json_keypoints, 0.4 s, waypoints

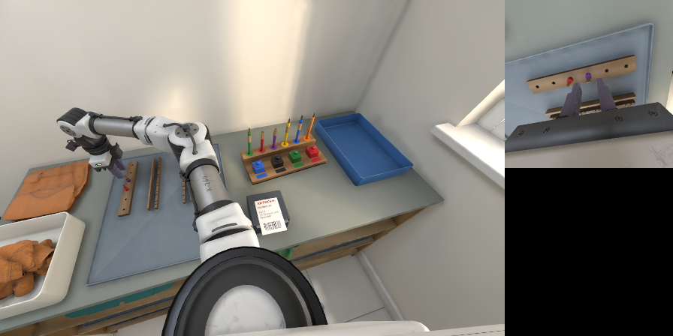R 718 447 899, 1 0 -100, 99 15 1, 28. Base. Camera 246 -6 1463, 62 -5 -78, -7 -100 0
{"arm": {"points": [716.5, 447.2, 1019.1, 693.7, 443.2, 898.9, 741.3, 450.3, 899.3]}, "base": [0.0, 0.0, 0.000]}

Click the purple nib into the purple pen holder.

{"arm": {"points": [715.4, 445.0, 971.9, 692.9, 442.0, 851.6, 740.5, 449.6, 852.1]}}
